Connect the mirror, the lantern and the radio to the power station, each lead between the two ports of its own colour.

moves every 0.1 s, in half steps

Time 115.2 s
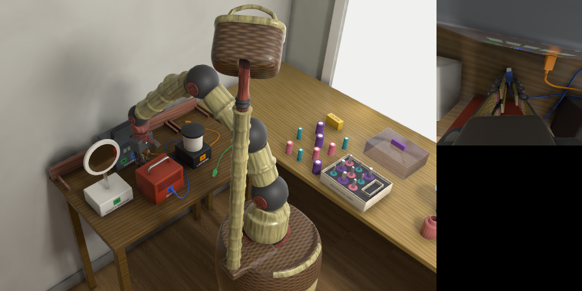C541 R428850622499600501554500584014e491711574

R506504497498500498503
hold
hold
hold
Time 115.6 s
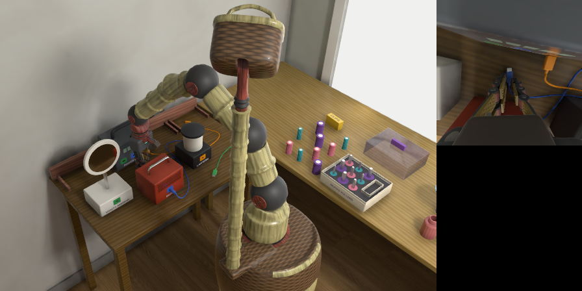C541 R428850622499600500554500584017e492711574

hold
hold
R506504497
R506506497
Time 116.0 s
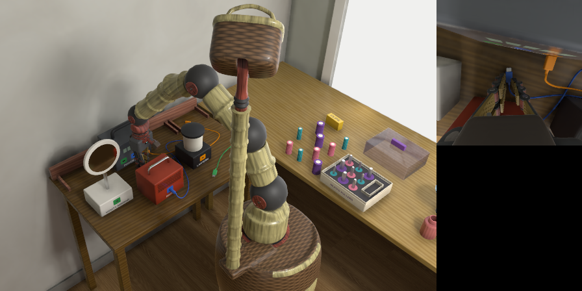C541 R428850622499600500554500584017e491711574

hold
hold
hold
hold
